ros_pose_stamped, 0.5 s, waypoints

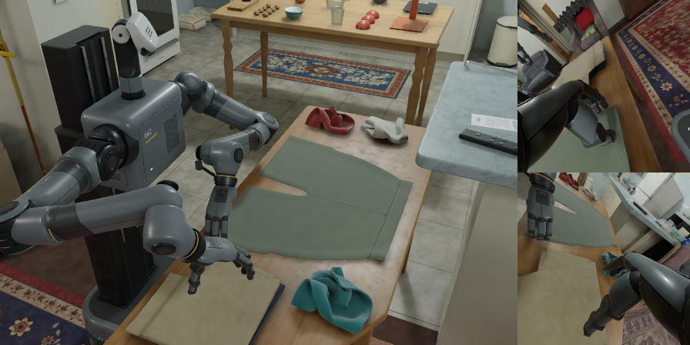R 491 -368 885, -1 1 -100, 58 82 0, 96, tips 17 -13 122, 29 106 123, 6 107 125, -18 107 121. L 345 -94 740, 0 0 -100, -20 98 0, 44, tips 17 -17 123, 26 -77 125, 6 -77 124, -15 -77 121. Base. Camera 855 -1006 1657, -32 76 -57, 93 37 -1
right_pose: {position: {x: 0.4907, y: -0.3675, z: 0.8849}, orientation: {x: -0.303, y: -0.953, z: -0.002, w: 0.005}}
right_gripper: {position: 0.0960}
right_thumb: {thumb_x: 0.0169, thumb_y: -0.0128, thumb_z: 0.1219}
right_index: {index_x: 0.0291, index_y: 0.1061, index_z: 0.1235}
right_middle: {middle_x: 0.0056, middle_y: 0.1071, middle_z: 0.1246}
right_ring: {ring_x: -0.0180, ring_y: 0.1069, ring_z: 0.1210}
left_pose: {position: {x: 0.3452, y: -0.0935, z: 0.7400}, orientation: {x: 0.099, y: -0.995, z: 0.001, w: 0.001}}
left_gripper: {position: 0.0439}
left_thumb: {thumb_x: 0.0167, thumb_y: -0.0167, thumb_z: 0.1234}
left_index: {index_x: 0.0263, index_y: -0.0771, index_z: 0.1247}
left_middle: {middle_x: 0.0056, middle_y: -0.0771, middle_z: 0.1244}
left_ring: {ring_x: -0.0153, ring_y: -0.0773, ring_z: 0.1211}
base: {forward: 0.0000, left: 0.0000, turn_left: 0.000}

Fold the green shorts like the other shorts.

right_pose: {position: {x: 0.4915, y: -0.3666, z: 0.8859}, orientation: {x: -0.302, y: -0.953, z: -0.002, w: 0.005}}
right_thumb: {thumb_x: 0.0168, thumb_y: -0.0127, thumb_z: 0.1219}
right_index: {index_x: 0.0291, index_y: 0.1059, index_z: 0.1235}
right_middle: {middle_x: 0.0056, middle_y: 0.1070, middle_z: 0.1246}
right_ring: {ring_x: -0.0180, ring_y: 0.1068, ring_z: 0.1211}
left_pose: {position: {x: 0.3452, y: -0.0937, z: 0.7331}, orientation: {x: 0.096, y: -0.995, z: 0.001, w: 0.000}}
left_thumb: {thumb_x: 0.0170, thumb_y: -0.0149, thumb_z: 0.1237}
left_index: {index_x: 0.0266, index_y: -0.0771, index_z: 0.1249}
left_middle: {middle_x: 0.0056, middle_y: -0.0771, middle_z: 0.1247}
left_ring: {ring_x: -0.0155, ring_y: -0.0771, ring_z: 0.1211}
